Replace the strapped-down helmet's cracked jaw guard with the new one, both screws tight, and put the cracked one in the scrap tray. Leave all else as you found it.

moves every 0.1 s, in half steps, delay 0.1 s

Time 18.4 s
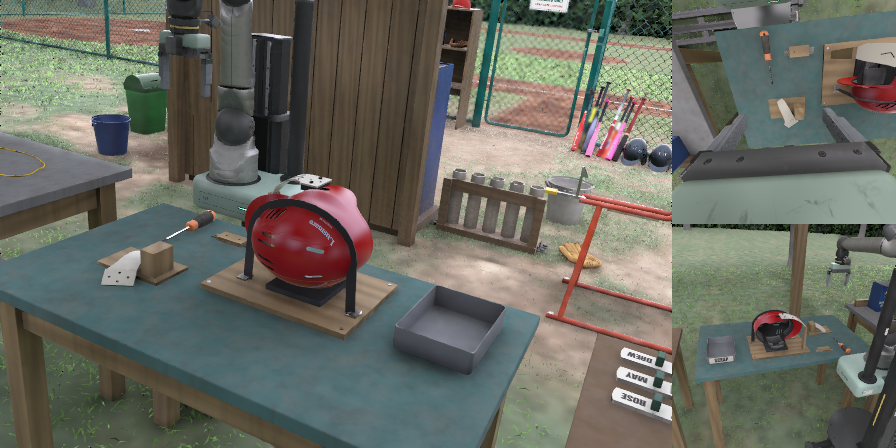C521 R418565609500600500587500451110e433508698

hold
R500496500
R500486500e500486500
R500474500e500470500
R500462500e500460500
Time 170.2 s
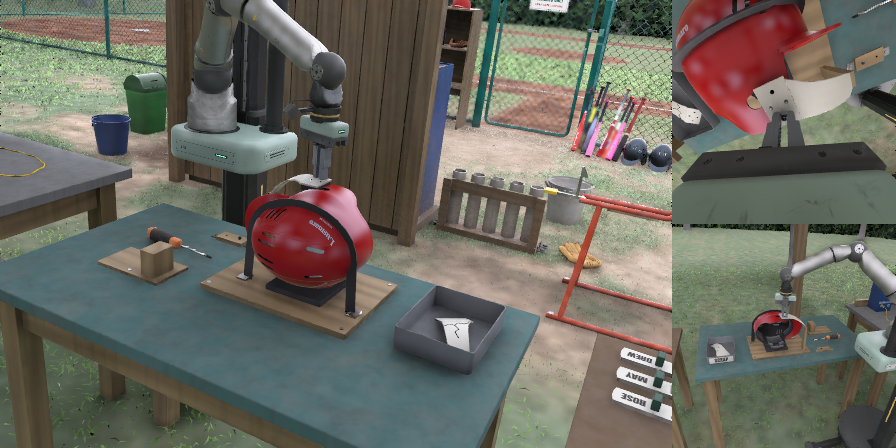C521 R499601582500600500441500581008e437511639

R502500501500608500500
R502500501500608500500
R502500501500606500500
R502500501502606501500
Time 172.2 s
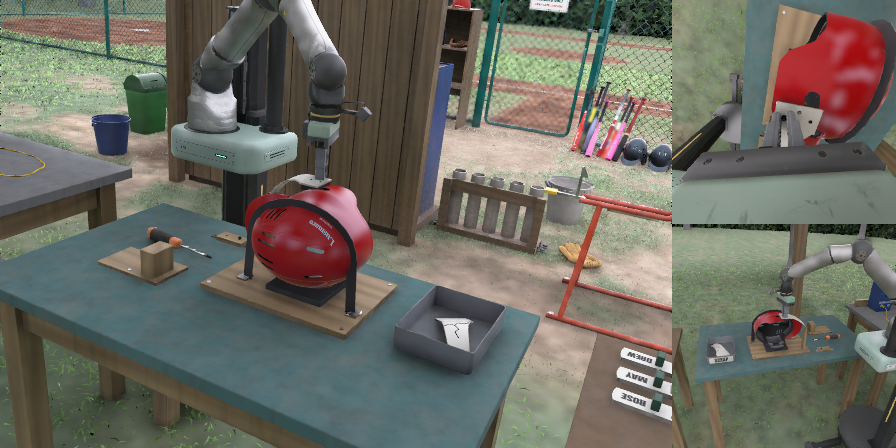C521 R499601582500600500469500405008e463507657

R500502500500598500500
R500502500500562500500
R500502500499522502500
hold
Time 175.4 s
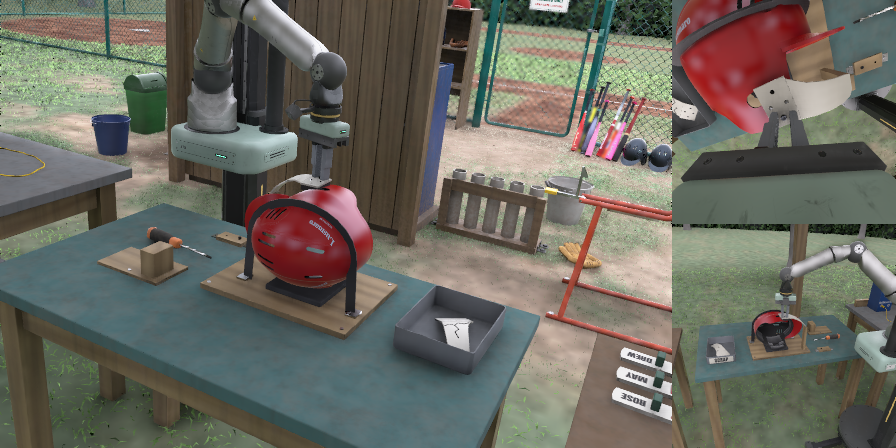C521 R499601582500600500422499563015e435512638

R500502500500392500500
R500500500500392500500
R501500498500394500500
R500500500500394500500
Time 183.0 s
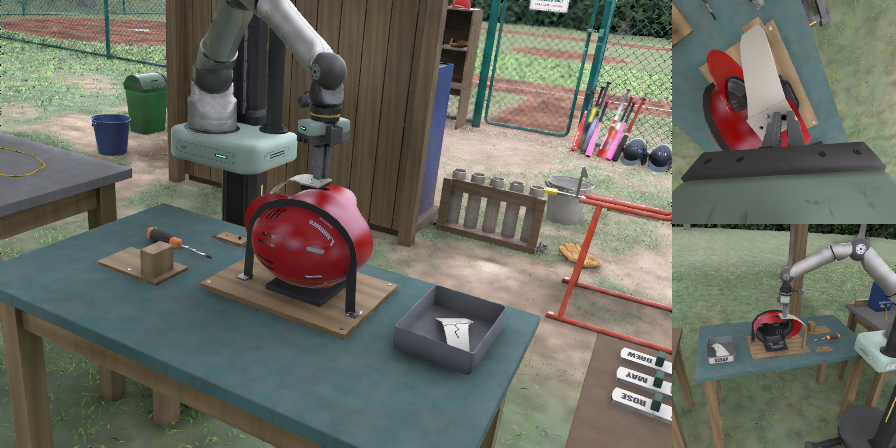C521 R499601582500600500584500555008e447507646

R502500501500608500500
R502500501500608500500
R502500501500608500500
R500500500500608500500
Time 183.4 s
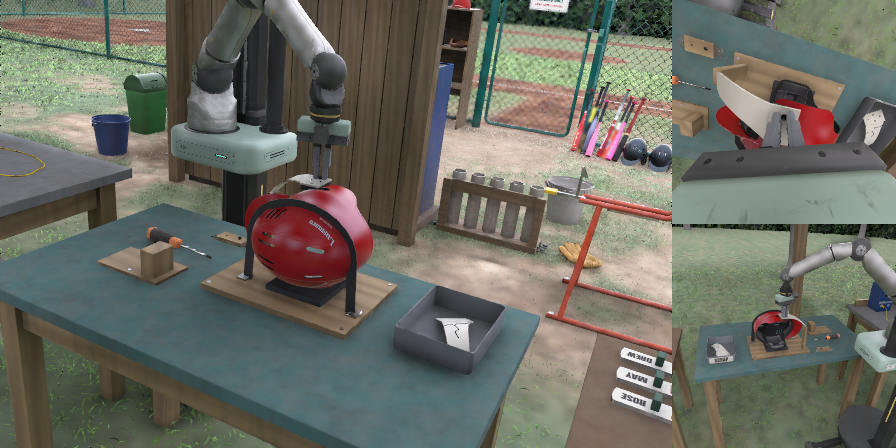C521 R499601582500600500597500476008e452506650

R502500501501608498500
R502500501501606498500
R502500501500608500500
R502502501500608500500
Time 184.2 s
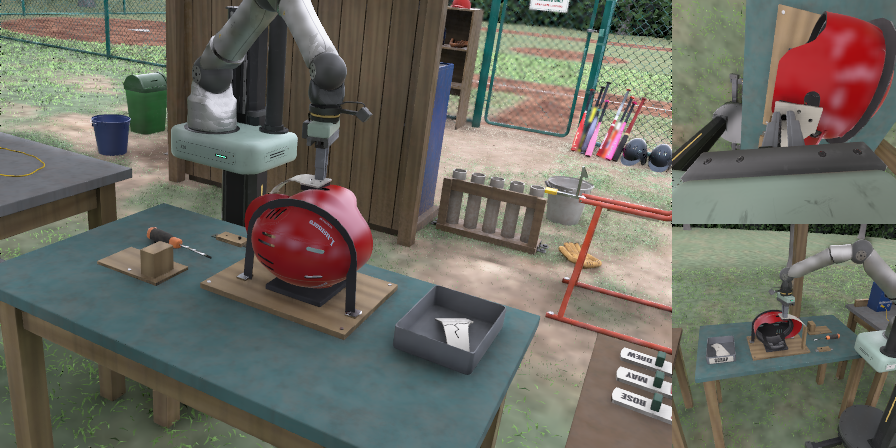C521 R499601582500600500468500405008e463507657

R502502501500600500500
R502502501500562500500
R502502501500522500500
hold
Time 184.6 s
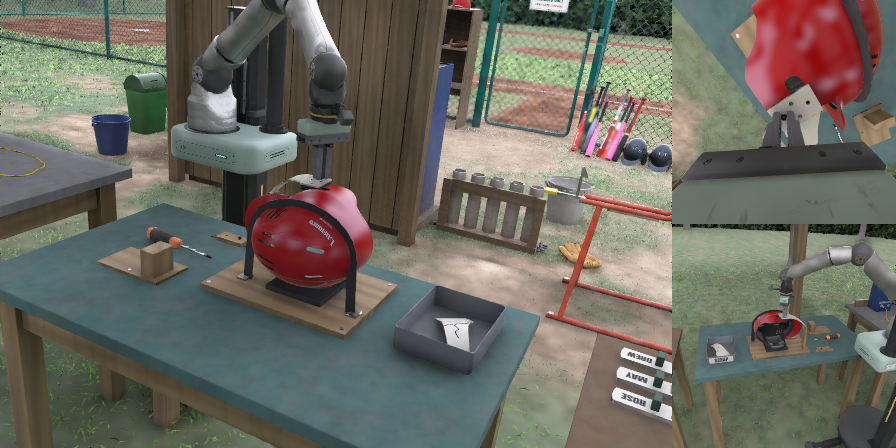C521 R499601582500600500416499446008e467508659

hold
R502502501501498498510
R502502501501498498507
hold
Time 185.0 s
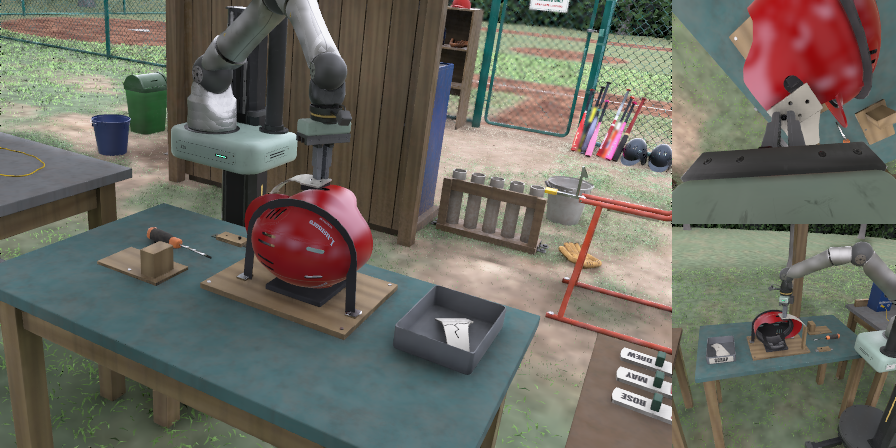C521 R499601582500600500415500447018e467508659

R498500499
R498496499500498500500
R498480499500492500500
R497460503500480500500
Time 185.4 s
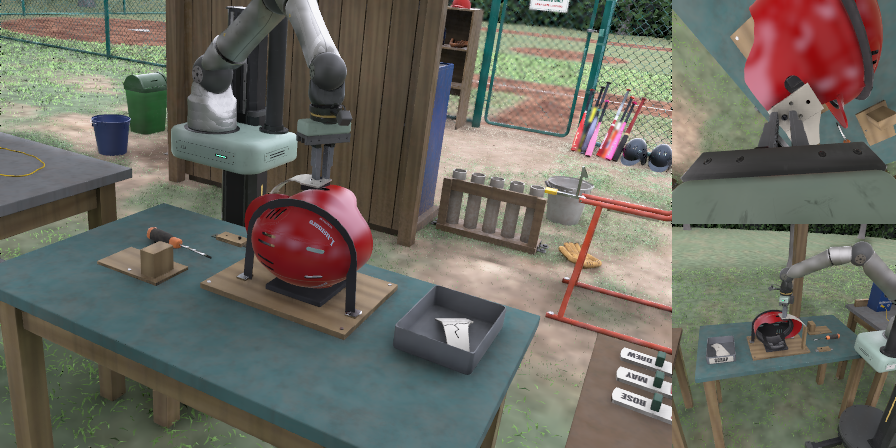C521 R499601582500600500415500447015e467508659

R477452519500452500500
R451458536500424500500
R424480553500410500500
R409506569499406502500
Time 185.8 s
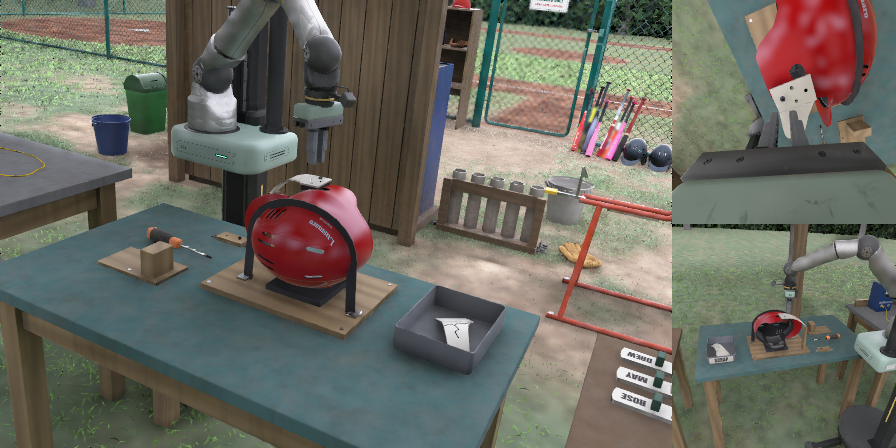C521 R494592586500600500439500421015e460500663

R403516575499406502500
R403518575502406501500
R408526568502408501500
R416536563500408500500
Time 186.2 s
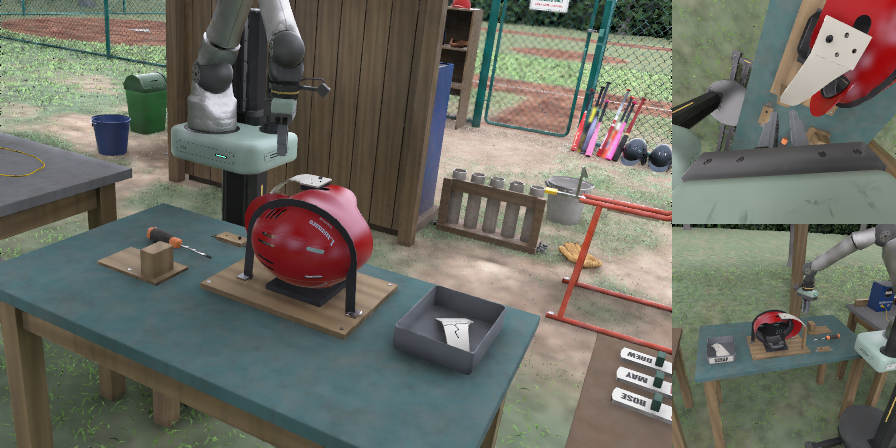C521 R473594601500600500506500400015e444487672

R428548555500406500500
R440558547501406503500
R451570536501408503500
R460582529500408500500
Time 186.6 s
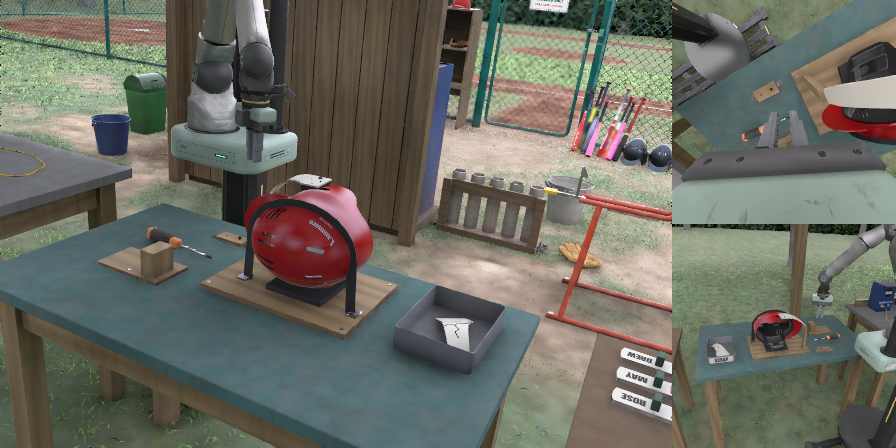C521 R457605614500600500569500428015e434483675

R472596521500406500500
R484604513500406500500
R491614505500408500500
R497618501500410500500
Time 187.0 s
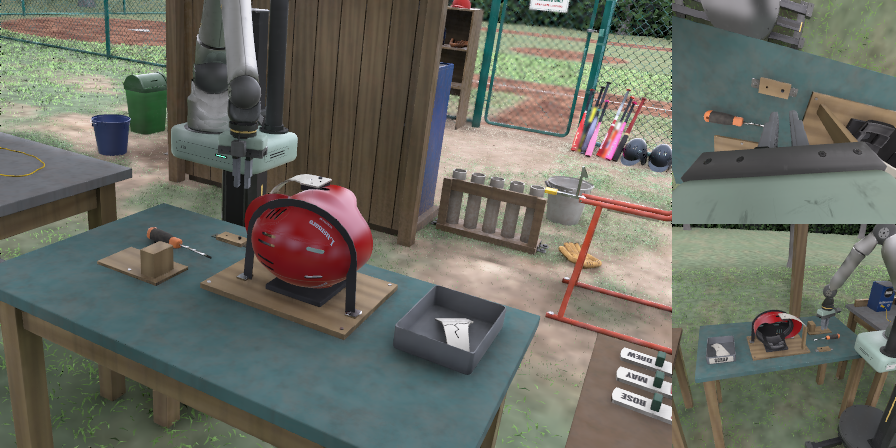C521 R450625619500600500600500491015e432489662

R500610500500418500500
R502594501500430500500
R500566500500450500500
R500540500498470499500
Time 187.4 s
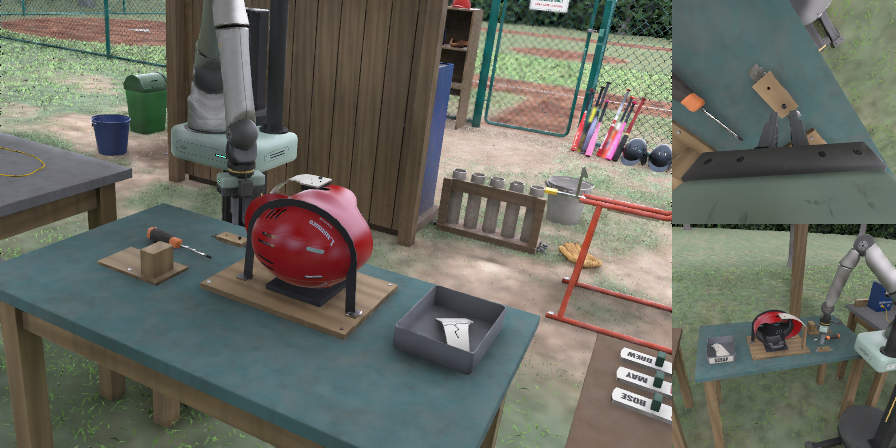C521 R450649619500600501586500551015e434505644

R497518501
R500504500500498500500
hold
hold
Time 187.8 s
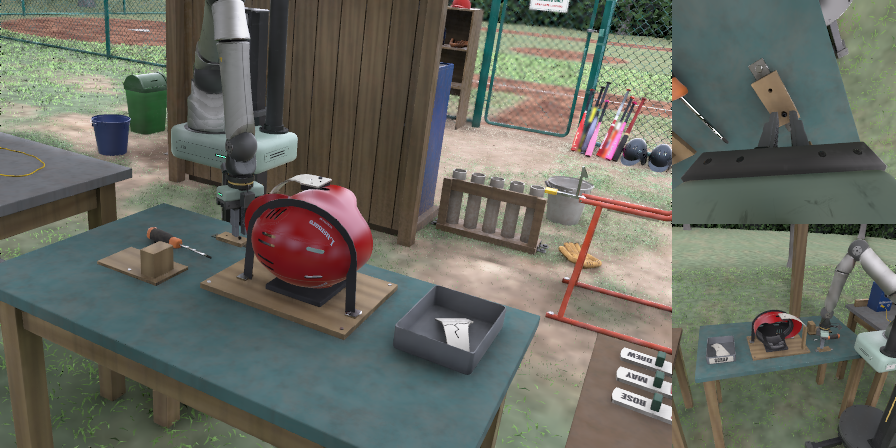C521 R450655619500600500578500562015e435509640

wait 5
R497500501
hold
hold
hold
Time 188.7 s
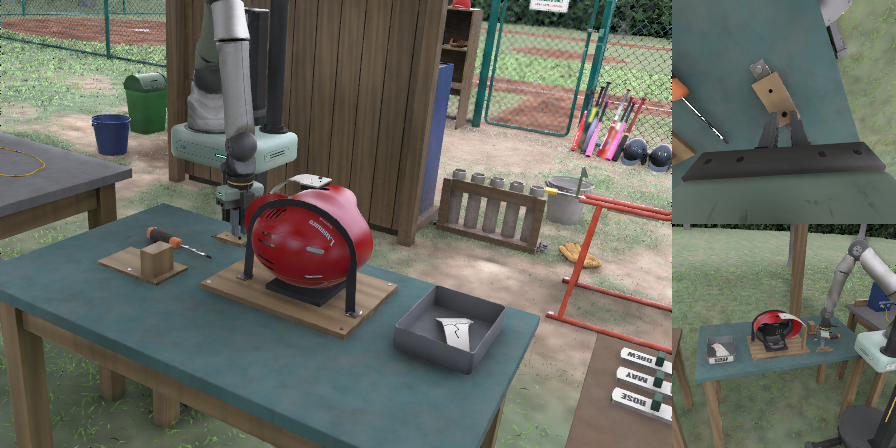C521 R450654619500600500579500562015e435509640

R500506500
R500514500
R500516500
R500512500
R500506500
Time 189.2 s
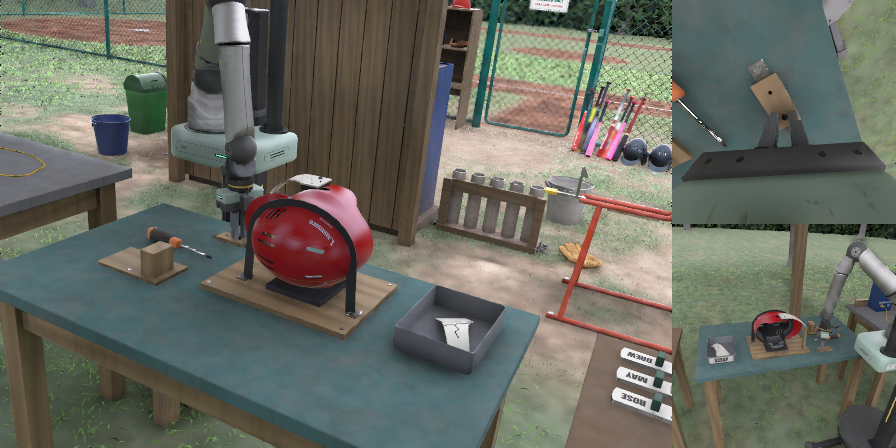C521 R450657619500600500579500562015e436511639

hold
hold
R500500500499500502485
hold
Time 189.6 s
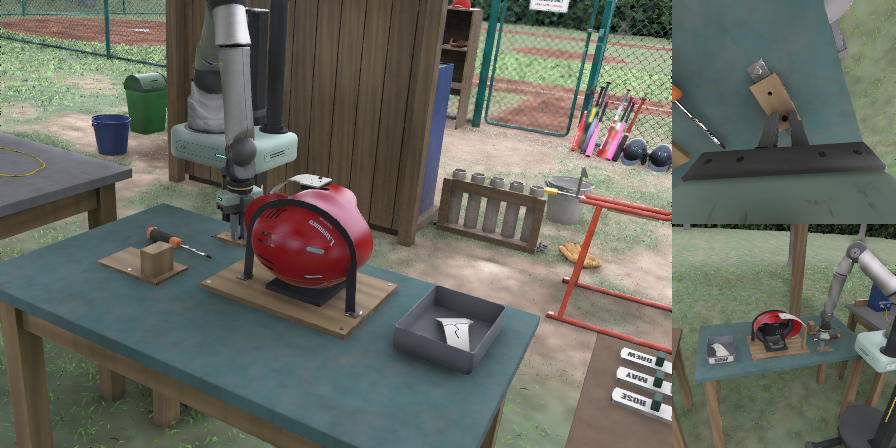C521 R450658619500600500579500562015e437511639

hold
hold
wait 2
R501486498500496500500
R503464497500488500500
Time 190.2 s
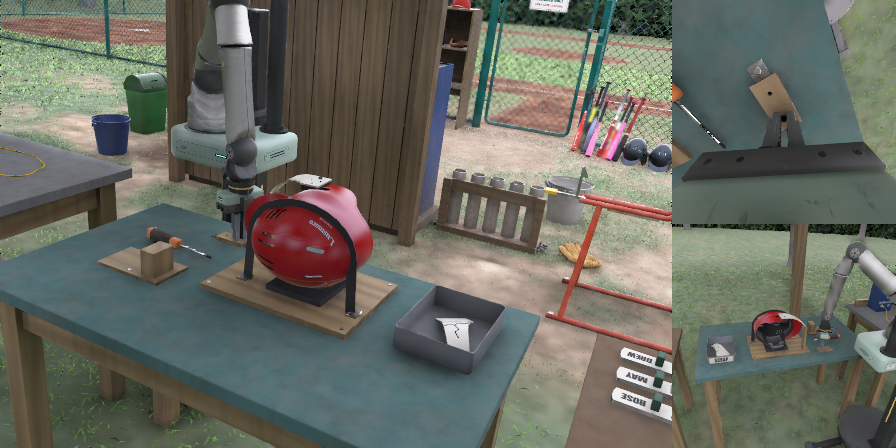C521 R450658619499600500579500562008e438511639

R510428491501460498500
R514398486501432498500
R516382483500420500500
R518380483500416500500
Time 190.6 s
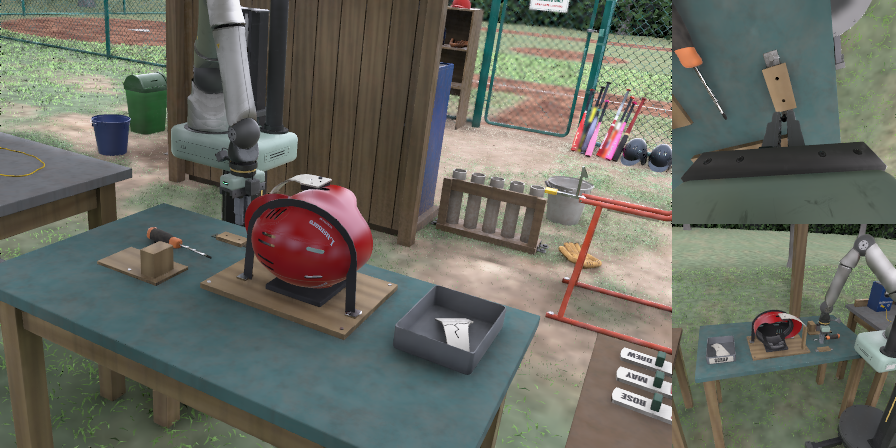C521 R452643617500600500557500582008e428501646

R516380481500414500500
R516380481500414500500
R518380482500414500500
R519382480500414500500
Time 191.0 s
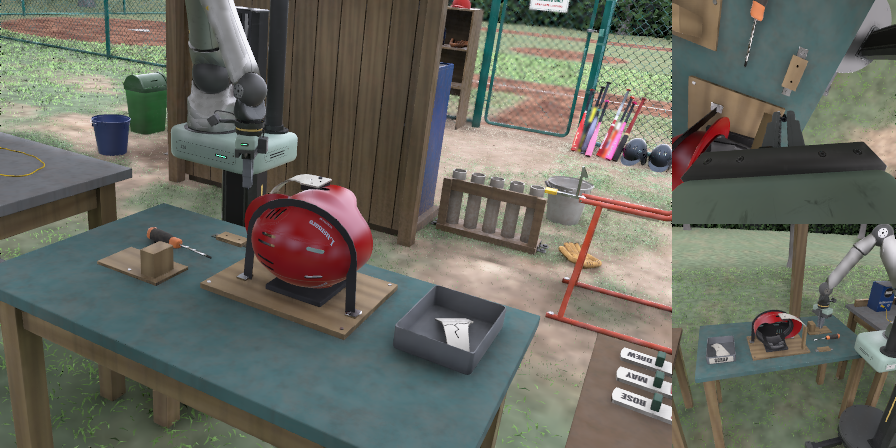C521 R455616613500600500497500600008e414490658

R523390475500414500500
R531404472502416501500
R539422462502416501500
R546442452501414498500
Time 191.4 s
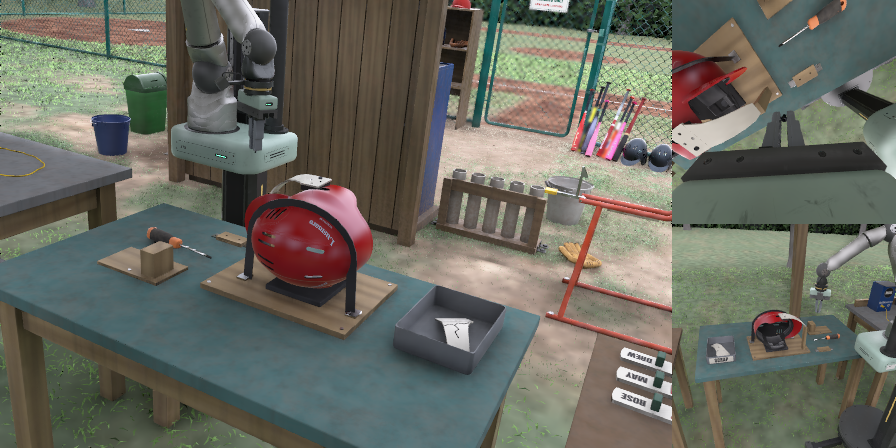C521 R460592608499600500437500578008e408486664

R556464443501414498500
R566482434500414500500
R574502424500416500500
R578516419498416499500
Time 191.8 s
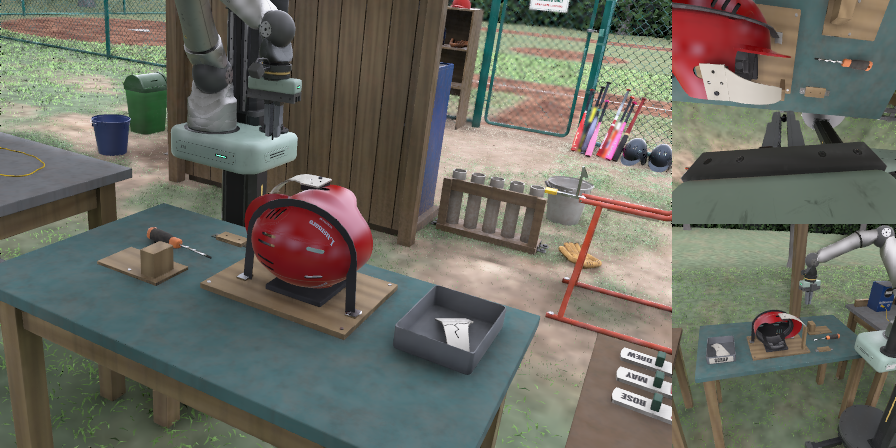C521 R472583596500600500403499523008e407495652

R582526415498414499500
R581532418498416499500
R560546438498424499500
R535554462498436499500
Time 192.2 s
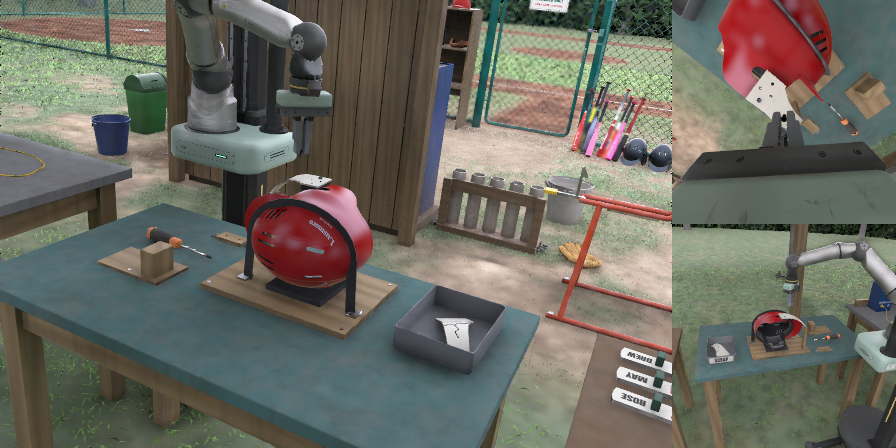C521 R489588578499600501408500460008e419515633

R515536484499462497500
R506514496
hold
hold
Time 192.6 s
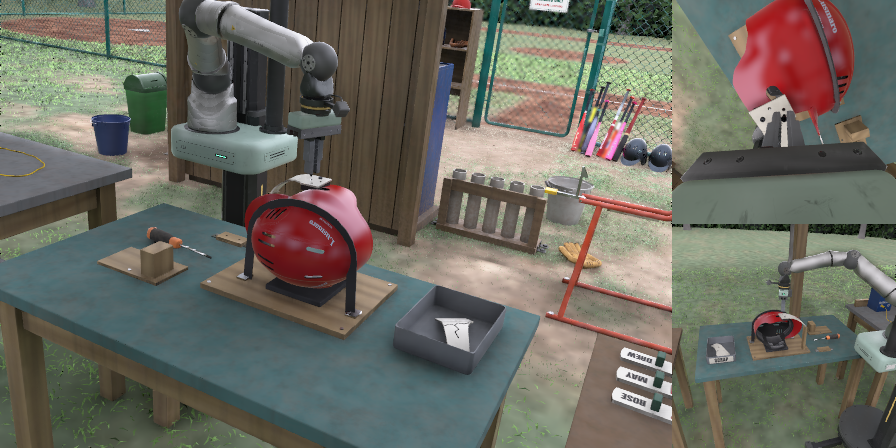C521 R494596573500600500425500434008e423523628

hold
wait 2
R503506499
R503510499
R503514499
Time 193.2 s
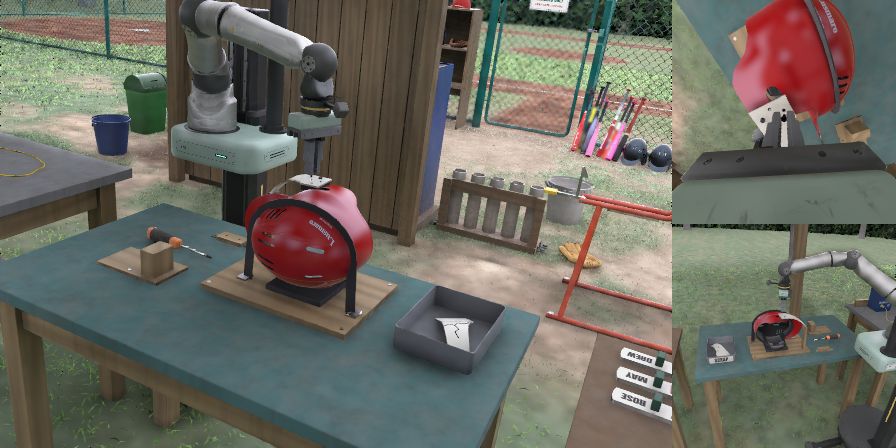C521 R494597573500600500425500434008e424523628

R501512498
R501512498
R501512498
R501512498
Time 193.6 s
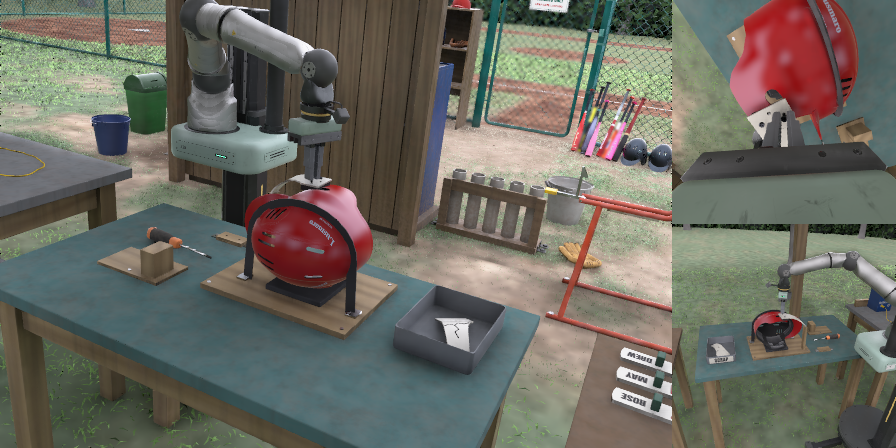C521 R495599573500600500425500434008e424525628

R501510498
R500506500
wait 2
R500496500
R500488500
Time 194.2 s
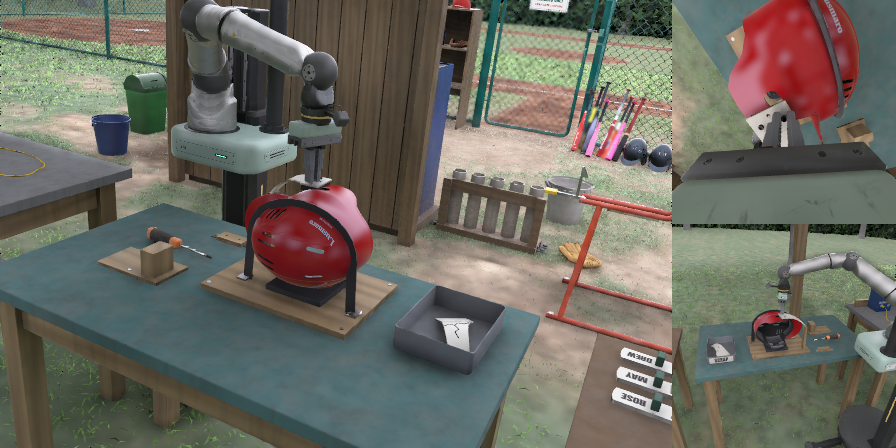C521 R495600573500600500425500434008e424525627

R500482500
R500482500
hold
R500496500
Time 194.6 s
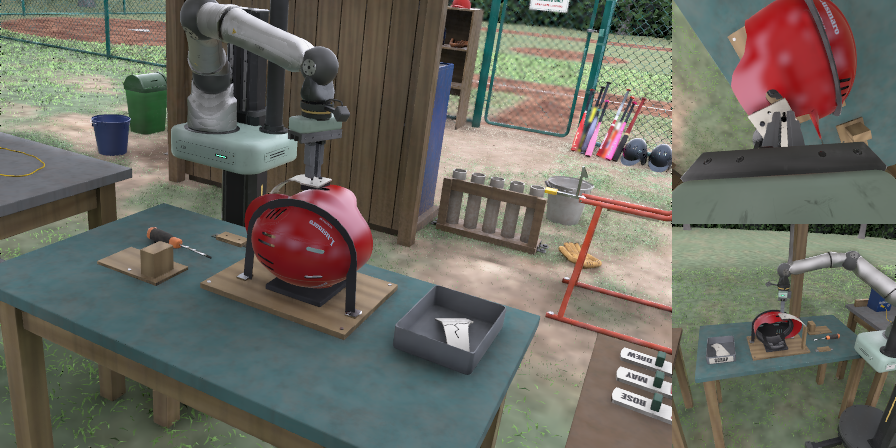C521 R495597572500600500425500434008e424524628

hold
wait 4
R499508502
R499514502
R500514500
